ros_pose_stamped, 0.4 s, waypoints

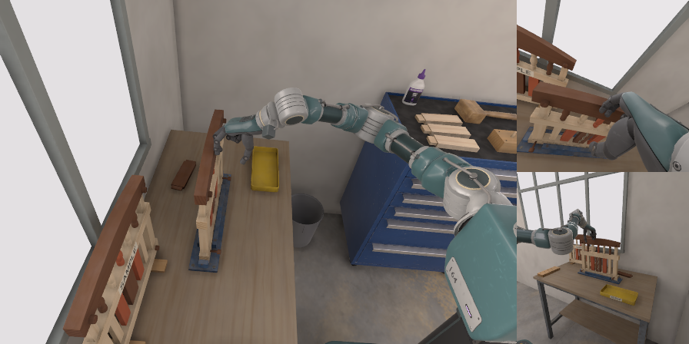R 606 -346 348, 18 7 -98, 94 -30 15, 58, tips 15 10 125, 24 83 125, 6 83 125, -10 40 66, -22 39 60. Base. Camera 563 331 951, -4 -72 -70, -100 -3 9
pose: {position: {x: 0.6057, y: -0.3460, z: 0.3480}, orientation: {x: 0.800, y: 0.592, z: 0.093, w: 0.027}}
gripper: {position: 0.0577}
thumb: {thumb_x: 0.0147, thumb_y: 0.0103, thumb_z: 0.1247}
index: {index_x: 0.0236, index_y: 0.0831, index_z: 0.1255}
middle: {middle_x: 0.0061, middle_y: 0.0830, middle_z: 0.1253}
ring: {ring_x: -0.0098, ring_y: 0.0403, ring_z: 0.0661}
little: {little_x: -0.0215, little_y: 0.0388, little_z: 0.0596}
base: {forward: 0.0000, left: 0.0000, turn_left: 0.000}

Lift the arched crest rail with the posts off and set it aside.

pose: {position: {x: 0.6535, y: -0.3844, z: 0.3764}, orientation: {x: 0.721, y: 0.693, z: 0.011, w: 0.005}}
gripper: {position: 0.0585}
thumb: {thumb_x: 0.0146, thumb_y: 0.0102, thumb_z: 0.1247}
index: {index_x: 0.0236, index_y: 0.0827, index_z: 0.1255}
middle: {middle_x: 0.0061, middle_y: 0.0829, middle_z: 0.1253}
ring: {ring_x: -0.0106, ring_y: 0.0399, ring_z: 0.0662}
little: {little_x: -0.0215, little_y: 0.0389, little_z: 0.0601}
base: {forward: 0.0000, left: -0.0001, turn_left: 0.000}
